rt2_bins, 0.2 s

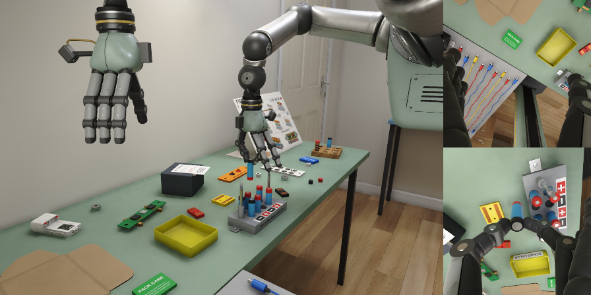R 464 -22 149, 0 -1 -100, -94 34 0, 12, tips 0 -16 144, 23 85 142, 0 14 146, -23 85 142. L 522 400 325, 0 0 -100, 35 -94 0, 126, tips 0 76 145, 23 -74 147, 0 -74 147, -23 -74 147. Base. Camera 129 783 428, 46 -85 -27, -88 -47 -1

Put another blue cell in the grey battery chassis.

0 117 153 113 128 127 129 254 128 128 128 128 128 128 128 128 128 128 128 128 128 128 128 128 128 128 0 128 128 128 128 128 128 128 128 128 128 128 128 128 128 128
